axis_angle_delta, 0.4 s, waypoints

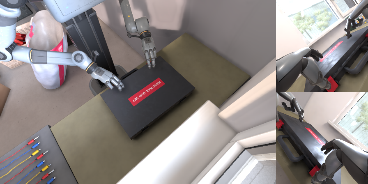R 368 -86 65, 32 10 -94, 89 31 33, 85, tips 16 -6 123, 28 97 125, 6 94 127, -13 40 67. L 383 154 75, 47 -22 -85, -78 35 -52, 83, tips 14 1 124, 28 -99 125, 6 -99 125, -13 -40 67. Base. Camera 793 -199 758, -39 24 -89, 63 77 -7

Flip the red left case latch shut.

right position: 0.9 -4.4 5.5; rotation: -0.33 0.94 0.01 13.0; gripper: 8.9; thumb: 0.0 0.0 0.0; index: 0.0 0.2 0.0; middle: 0.0 0.5 -0.2; ring: 0.0 -0.1 0.0
left position: 1.6 4.1 4.8; rotation: 0.42 0.91 -0.02 20.9; gripper: 8.9; thumb: 0.2 0.5 0.0; index: 0.0 0.0 0.0; middle: 0.0 0.0 0.0; ring: 0.0 0.0 0.0
